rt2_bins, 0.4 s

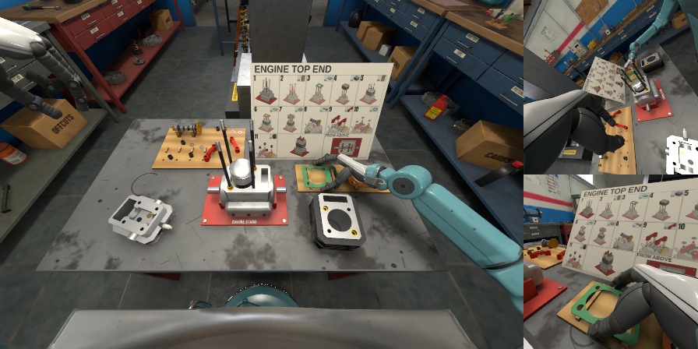R 503 -194 24, 1 64 -76, 99 9 8, 81, tips 17 4 126, 21 100 126, 4 100 125. L 431 315 328, 0 0 -100, -50 87 0, 11, tips 15 -28 125, 15 -65 126, 6 -43 74. Base. Head 0 55. Camera 181 0 495, 57 0 -82, 0 -100 0

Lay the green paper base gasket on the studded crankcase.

0 128 129 139 128 128 128 80 128 128 128 128 128 128 128 128 128 128 128 128 128 128 128 227 128 128 128 128 128 128 128 128 128 128 128 128 128 128
